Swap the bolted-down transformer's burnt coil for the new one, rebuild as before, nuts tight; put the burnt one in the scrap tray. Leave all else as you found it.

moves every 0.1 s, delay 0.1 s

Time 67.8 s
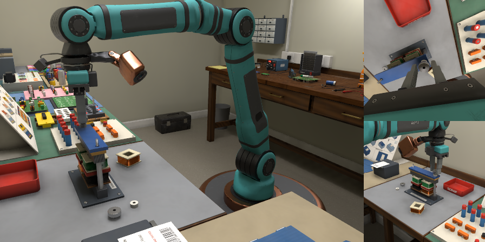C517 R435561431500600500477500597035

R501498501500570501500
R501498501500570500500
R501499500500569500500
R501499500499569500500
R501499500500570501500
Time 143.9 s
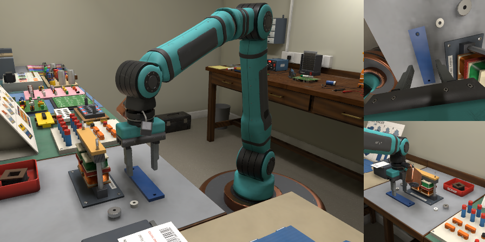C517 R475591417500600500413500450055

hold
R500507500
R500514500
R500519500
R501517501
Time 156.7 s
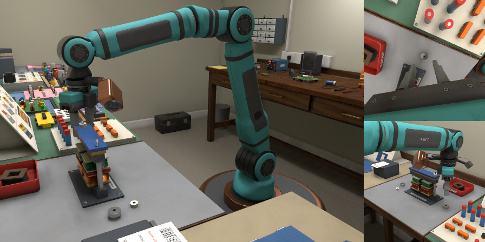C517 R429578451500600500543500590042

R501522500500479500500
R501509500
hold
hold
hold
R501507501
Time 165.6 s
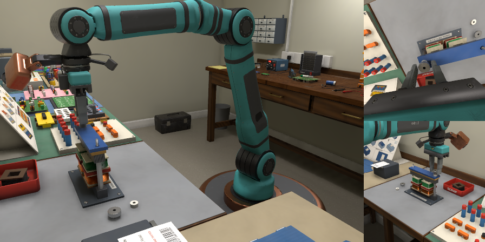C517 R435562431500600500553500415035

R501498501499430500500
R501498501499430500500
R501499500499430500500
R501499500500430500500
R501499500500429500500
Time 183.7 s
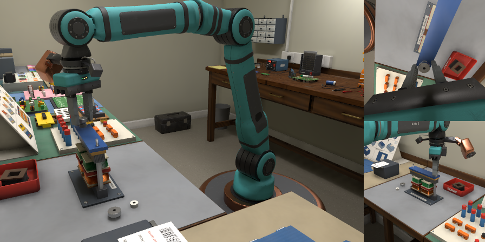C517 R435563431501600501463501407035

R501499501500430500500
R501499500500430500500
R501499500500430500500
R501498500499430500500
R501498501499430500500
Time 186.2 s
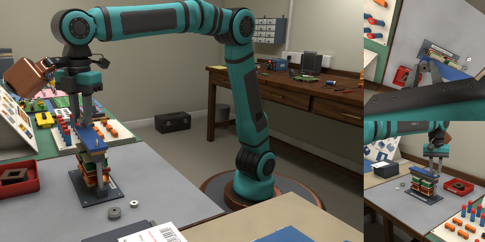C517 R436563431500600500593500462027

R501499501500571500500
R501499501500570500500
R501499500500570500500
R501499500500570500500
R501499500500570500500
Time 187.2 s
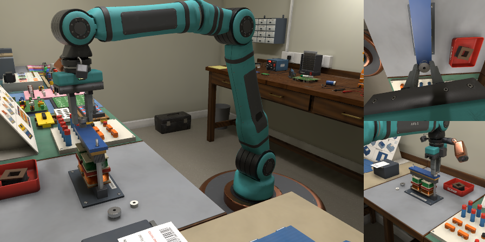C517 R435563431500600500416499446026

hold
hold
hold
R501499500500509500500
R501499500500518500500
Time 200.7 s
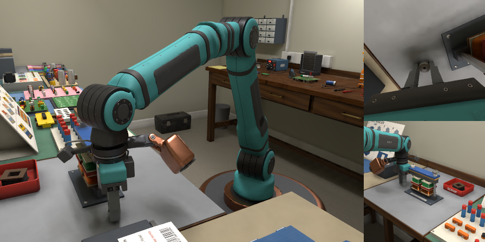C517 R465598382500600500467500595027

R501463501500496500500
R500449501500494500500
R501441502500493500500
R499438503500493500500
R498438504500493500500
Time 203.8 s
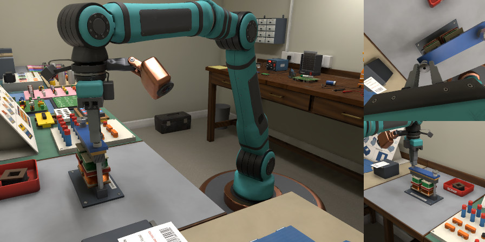C517 R453561399500600500489500599025

R501500501500571500500
R501500501500570500500
R501500501500570500500
R501500501500571500500
R501500501500571500500
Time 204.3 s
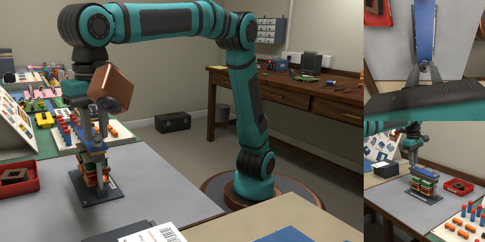C517 R453561399500600500580500560025

R501500501500571500500
R501500501500571501500
R501500501500571501500
R501500500500571501500
R501500500500570501500
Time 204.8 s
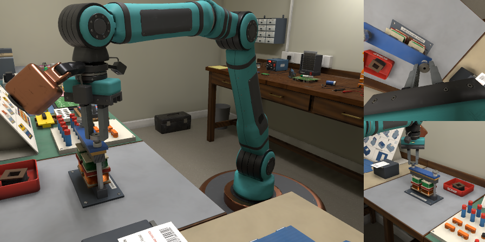C517 R454561399500600500592500460025

R500500500500570501500
R500500500500570500500
R500500500500570500500
R500500500501571500500
R500500500501571500500
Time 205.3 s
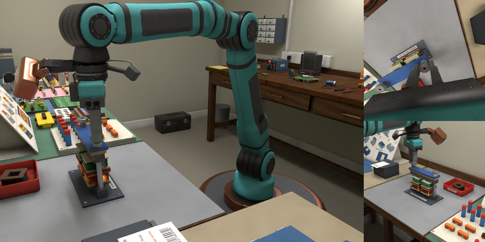C517 R454561399500600499512499401025

R500500500501571500500
R500500501500570500500
R500500501500570500500
R500500501500570500500
R500500501501570500500
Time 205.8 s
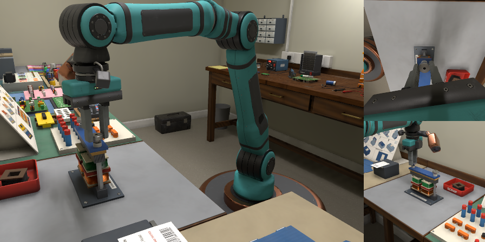C517 R454562399500600500420499440025

R500500501501570499500
R500500501500570499500
R500500502500563499500
R500500502500524500500
R500500502500479499510
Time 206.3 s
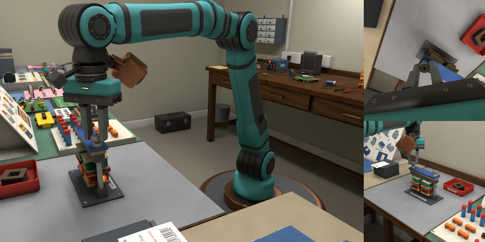C517 R454562399500600500406500534025

R500500502500445500500
R500499501500432500500
R501498501500430500500
R501498501500429500500
R501499501500429500500
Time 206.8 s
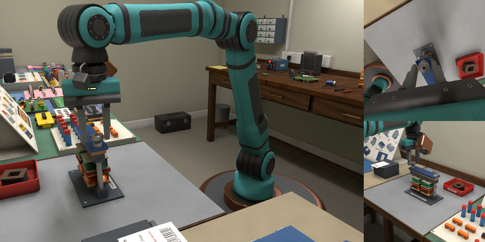C517 R453562399500600500409500458035

R501499501500429501500
R501499501500430501500
R501498501499430501500
R500498501499430500500
R500498501500430500500
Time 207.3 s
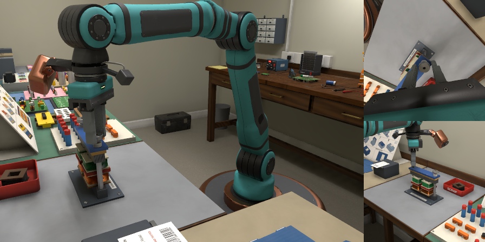C517 R454562399500600500491500400035

R500499501500430500500
R501499500500430500500
R501499501499430500500
R501498501499429500500
R501499501499429500500
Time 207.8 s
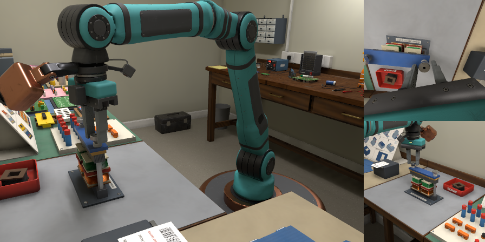C517 R454562399500600500582500442035

R501499501500430500500
R500499501500430500500
R500499501500430500500
R500498501500430499500
R501499501500430499500
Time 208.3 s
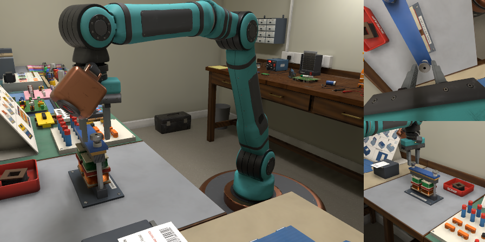C517 R453562399499600500591501542035

R501499501500430499500
R501499501500430500500
R501498501500430500500
R500498501500430500500
R500499501501429500500
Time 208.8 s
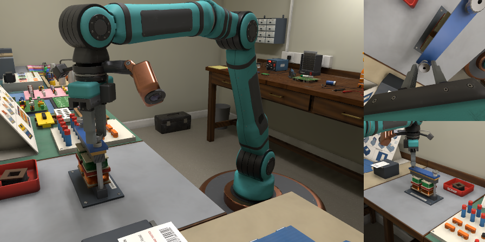C517 R454562399500600500520501598035

R500499501501433500500
R501499501501453500500
R501499501500475500500
hold
R501499501500499500500
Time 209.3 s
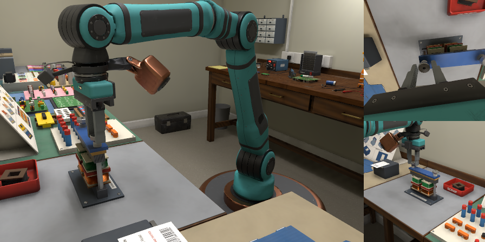C517 R454562399500600500440500580035

hold
R501498500500505500487
R500498500500524500500
R500498501500546500500
R500499501500563500500
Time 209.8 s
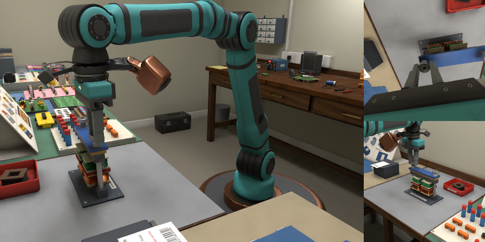C517 R454562399500600500452500588026

R501499501500569500500
R501499501500570500496
R501499501500570500500
R501499501500570500500
R500499501500570500500
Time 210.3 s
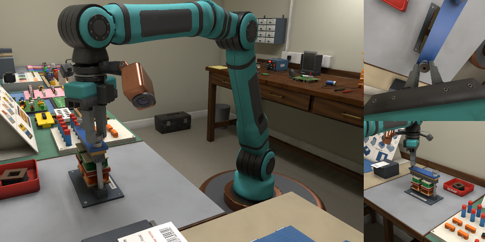C517 R454562399500600500540500592025

R500499501500570500500
R500499501500570500500
R500499501500571501500
R500499501500571501500
R500499501500571501500
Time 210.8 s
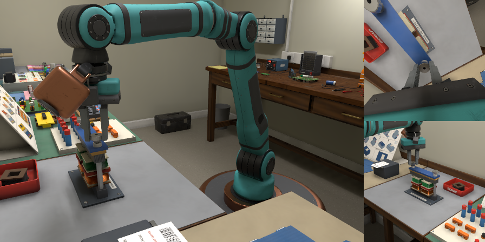C517 R454562399501600500600499502025

R500499501500570501500
R500499501500570501500
R500499501500570500500
R500499501500570500500
R500499501501570500500
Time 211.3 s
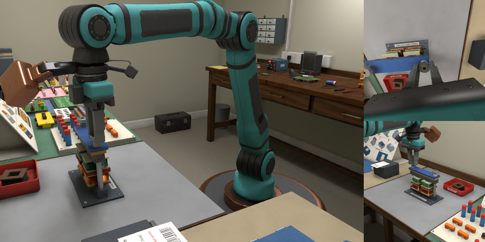C517 R454562399500600499552499414025

R500499501501570500500
R500499501501571500500
R500499501501571500500
R500499501501571500500
R500499501501570500500
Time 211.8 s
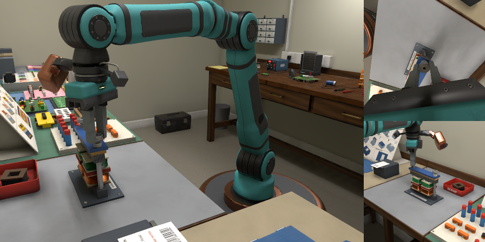C517 R454562399500600500452500412025

R500499501500570500500
R500499501500570500500
R500499501500570499500
R500499501500570499500
R500499501500563499500
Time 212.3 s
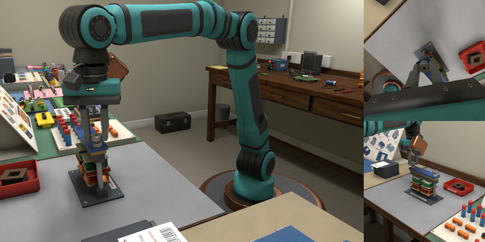C517 R454562399500600500400500497025

R500499501500524500500
R500499501500479500510
R500499501500445500500
R501499501500432499500
R501498501500429500500
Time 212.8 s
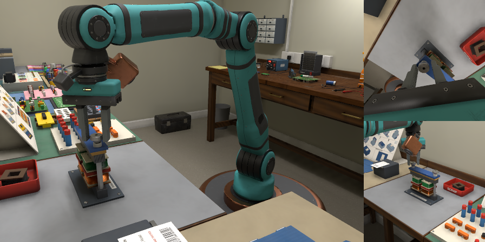C517 R453562399500600500400500508035

R501498501500429500500
R501498501500429501500
R501498501500430501500
R501499501500430501500
R501499501500430500500
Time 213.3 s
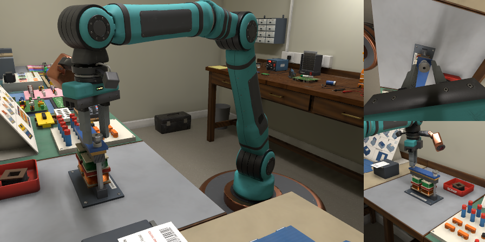C517 R454562399500600500452500412035

R500499501500430500500
R500499501499430500500
R500498501499430500500
R501498501499429500500
R501498501500429500500
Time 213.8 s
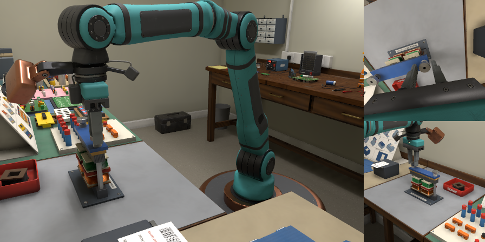C517 R454562399500600500551500414035

R501499501500430500500
R501499501500430500500
R500499501499430500500
R500499501499430499500
R500499501500430499500
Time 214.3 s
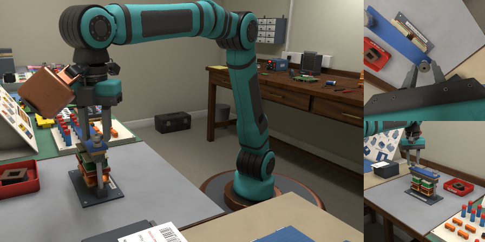C517 R454562399499600500600501491035

R501499501500430499500
R501499500500429500500
R501498501500430500500
R500498501500430500500
R500499501500430500500
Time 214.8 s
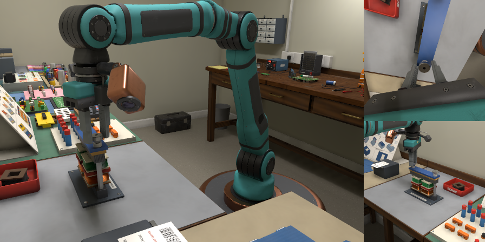C517 R454562399500600500549500587035

R500499501500430499500
R501499501501429500500
R501498501501433500500
R501499500500453500500
R501499500500476500500
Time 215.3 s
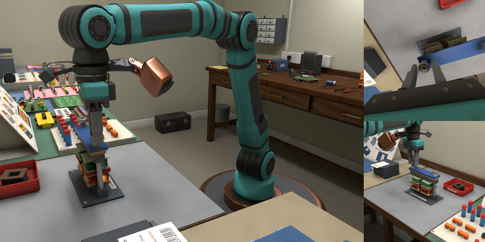C517 R454562399500600500451500587035

R500499501500493500500
hold
hold
R501499501500524500487
R501499500500547500500
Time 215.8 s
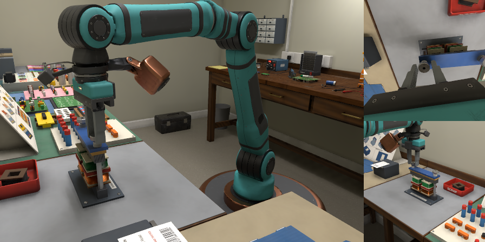C517 R454562399500600500440500580035

R501499500500565500500
R500499501500569500500
R500499501500570500500
R500499501500571500496
R500499501499571500500
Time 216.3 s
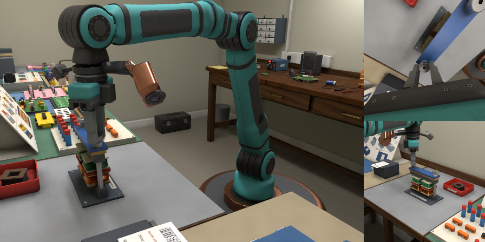C517 R454562399500600500529500596025

R500499501499570500500
R500499501500570500500
R500499501500570500500
R500499501500571501500
R500499501500570501500
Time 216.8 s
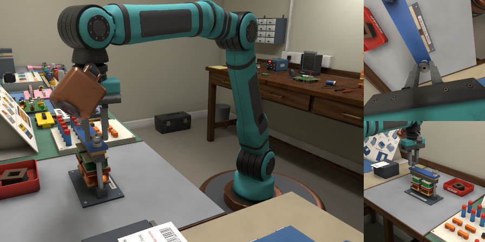C517 R454562399501600500597499522025

R500499501500570501500
R500499501500570501500
R500499501500571501500
R500499501500571501500
R500499501501570500500
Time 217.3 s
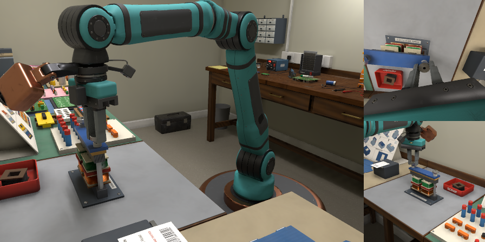C517 R454562399500600499568499427025

R500499501501570500500
R500499501501570500500
R500499501501570500500
R500499501501570500500
R501499501501570500500
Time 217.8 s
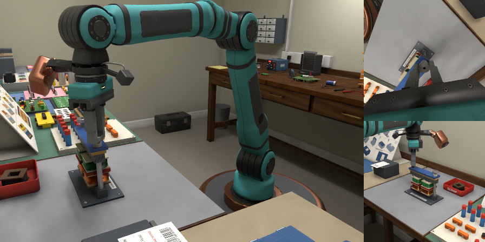C517 R454562399500600500471500404025

R501499501501571500500
R501499501501571500500
R500499501500571500500
R500499501500570500500
R500499501500570500500
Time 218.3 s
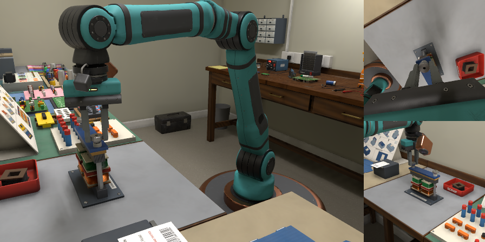C517 R454562399500600500406500467025

R500499501500562500500
R500499501500524500500
R500499501500479500510
R500499501500445500500
R501498501500432500500
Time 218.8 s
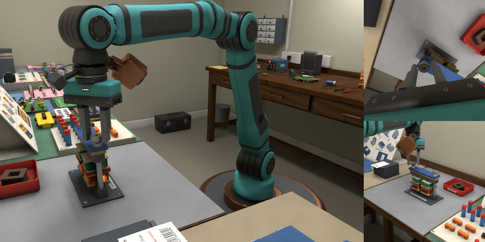C517 R454562399500600500404500527035

R501498501500430500500
R501498501500429500500
R501499500500429500500
R501499500500429500500
R501499501500430500500
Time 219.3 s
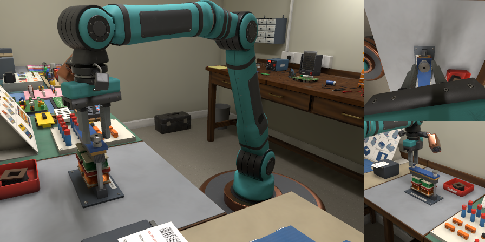C517 R454562399500600500435501424035

R500498501499430501500
R500498501499430501500
R500498501499430500500
R501499501500430500500
R501499501500430500500
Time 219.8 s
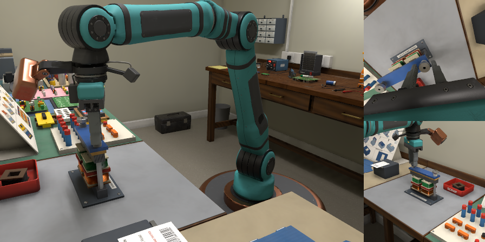C517 R454562399500600500523500403035

R501499501499430500500
R501498501499430500500
R500499501499430500500
R500499501500429500500
R500499501500429500500
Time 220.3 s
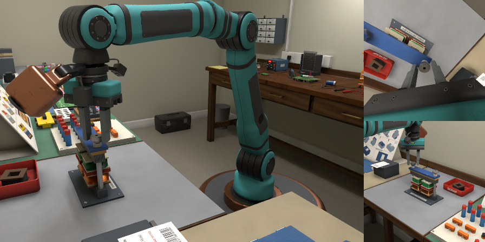C517 R454562399500600500598500480035

R501499501500430500500
R501498501500430499500
R501498501500430499500
R500499501500430499500
R500499501500430500500
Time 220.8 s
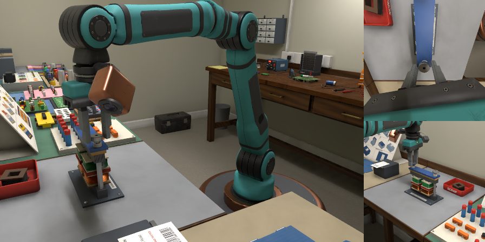C517 R454562399500600500566500575035

R500499501500430500500
R501498501500430500500
R501499500501430500500
R501499500501433500500
R500499500501452500500
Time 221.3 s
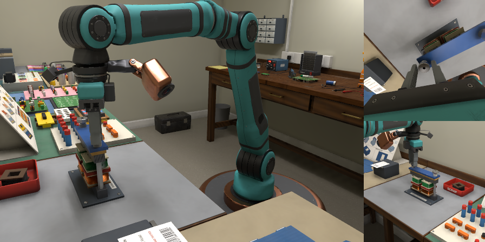C517 R454562399500600499479501598035

hold
R500498501500493500500
hold
hold
R501499501500524500487
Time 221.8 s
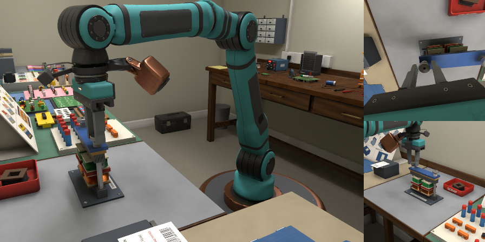C517 R454562399500600500440500580035

R501499501500547500500
R501499501500565500500
R501499501500569500500
R501499501500570500500
R501499501500571500496
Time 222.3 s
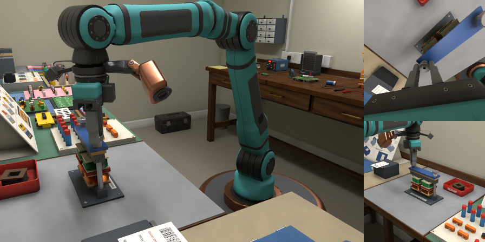C517 R454562399500600500509500600025

R501499501500571500500
R500499501500570500500
R500499501500570500500
R500499501500570500500
R500499501500571501500
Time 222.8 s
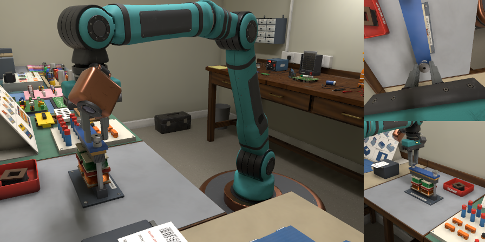C517 R454562399501600500586499551025

R500499501500570501500
R500499501500570501500
R500499501500570501500
R500499501500571501500
R500499501500571501500
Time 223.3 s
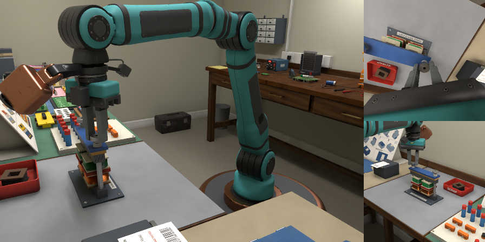C517 R454562399501600500582499443025

R500499501501570501500
R500499501501570500500
R500499501501570500500
R500499501501570500500
R500499501501570500500
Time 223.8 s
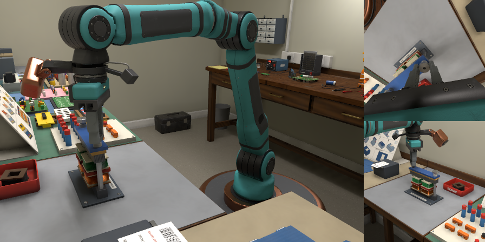C517 R454562399500600500492500400025

R500499501501570500500
R500499501501571500500
R500499501501571500500
R500499501500571500500
R500499501500570500500
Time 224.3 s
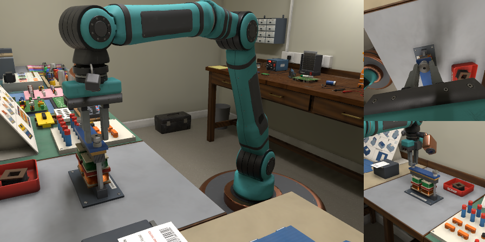C517 R454562399500600500414500448025

R500499501500570500500
R500499501500562499500
R500499501500524499500
R500499501500479500510
R500499501500445500500
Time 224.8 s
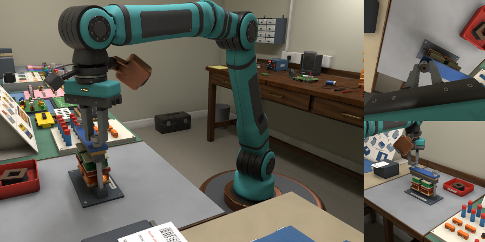C517 R454562399500600500407500536025

R500499501500432500500
R500499501500429500500
R500499501500429500500
R501499501500429500500
R501498501500430500500
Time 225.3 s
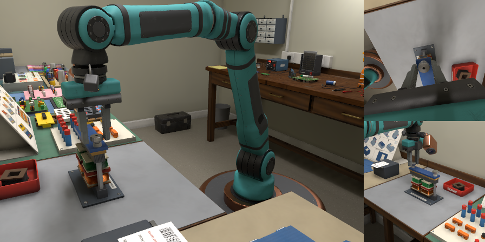C517 R453563399500600500420501440035

R501498501499430501500
R501498501499430501500
R501499501499430500500
R501499501500429500500
R500499501500429500500
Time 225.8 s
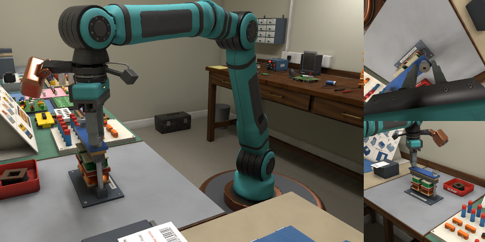C517 R454562399500600500512500401035

R500499501499430500500
R501498501499430500500
R501499501499430500500
R501499501500430500500
R500499501500430500500
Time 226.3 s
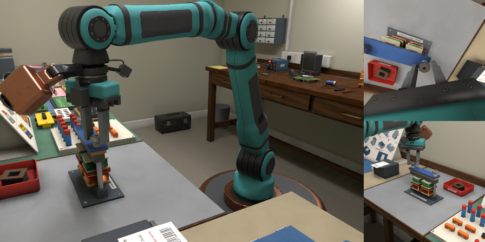C517 R454563399500600500587500451035

R500498501500430500500
R500498501499430500500
R501498501500430499500
R501499501500434499500
R500499500500453499500
